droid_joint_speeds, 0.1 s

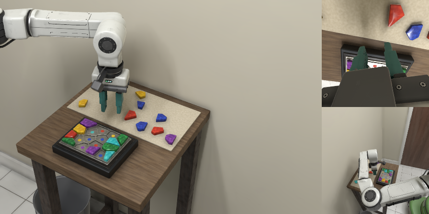R joints -14 82 90 103 -83 -92 -87, 676 -272 73, -1 1 -100, -2 -100 -1, 34. Torso joints 398. Base. Camera -245 -476 836, 78 5 -63, 10 -99 4

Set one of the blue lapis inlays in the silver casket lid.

[0.37, -0.02, -0.05, -0.92, 0.03, 0.08, 0.16, 0.64, 0.001, 0.000, 0.000, 0.00]
